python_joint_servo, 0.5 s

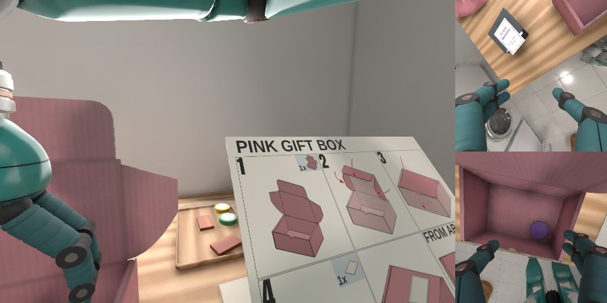R joints 122 39 -101 114 -79 61 17, 370 3 134, 8 3 -100, -19 -98 -5, 104, tips 0 -61 145, 12 60 147, -12 60 147. L joints 68 87 -30 121 -89 100 -105, 422 334 261, 27 8 -96, -87 -40 -28, 69, tips 0 44 145, 12 -43 147, -12 -43 147. Torso joints 471. Base. Head -43 5. Camera 175 -63 266, 73 -68 -10, -68 -73 0
right.servo_j([2.126, 0.678, -1.758, 1.994, -1.385, 1.072, 0.290])
right.gripper.move(0.104)
right.move_thumb(0.000, -0.061, 0.145)
right.move_index(0.012, 0.060, 0.147)
right.move_middle(-0.012, 0.060, 0.147)
left.servo_j([1.179, 1.524, -0.524, 2.120, -1.553, 1.749, -1.826])
left.gripper.move(0.069)
left.move_thumb(0.000, 0.044, 0.145)
left.move_index(0.012, -0.043, 0.147)
left.move_middle(-0.012, -0.043, 0.147)
torso.move(0.471)
base.move(0.000, 0.000, 0.000)
head.move(-0.751, 0.095)

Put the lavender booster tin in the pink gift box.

right.servo_j([2.099, 0.634, -1.786, 1.927, -1.330, 1.059, 0.393])
right.gripper.move(0.105)
right.move_thumb(0.000, -0.061, 0.146)
left.servo_j([1.178, 1.522, -0.526, 2.119, -1.553, 1.749, -1.825])
left.gripper.move(0.070)
